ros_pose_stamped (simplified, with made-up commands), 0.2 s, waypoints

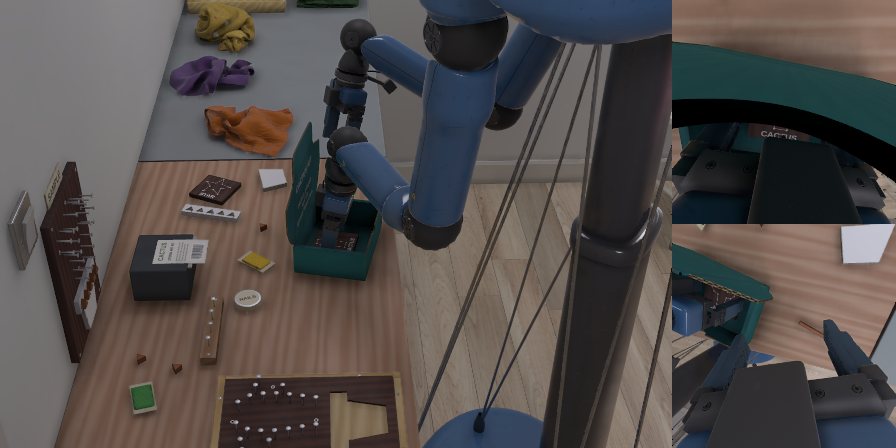R 522 -115 158, 3 29 -96, 82 -55 -14, 94. L 434 37 31, 13 5 -99, 38 -93 0, 94. Base. Camera -461 1323 1173, 46 -67 -58, -83 -56 -1
right_pose: {position: {x: 0.5218, y: -0.1155, z: 0.1579}, orientation: {x: -0.877, y: -0.458, z: -0.083, w: 0.121}}
right_gripper: {position: 0.0940}
left_pose: {position: {x: 0.4338, y: 0.0375, z: 0.0312}, orientation: {x: -0.979, y: -0.192, z: -0.069, w: 0.014}}
left_gripper: {position: 0.0940}
base: {forward: 0.0000, left: 0.0000, turn_left: 0.000}

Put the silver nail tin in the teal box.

right_pose: {position: {x: 0.5214, y: -0.1153, z: 0.1571}, orientation: {x: -0.877, y: -0.458, z: -0.083, w: 0.121}}
left_pose: {position: {x: 0.4091, y: 0.0613, z: 0.1101}, orientation: {x: -0.979, y: -0.192, z: -0.068, w: 0.014}}
base: {forward: 0.0004, left: 0.0000, turn_left: 0.001}
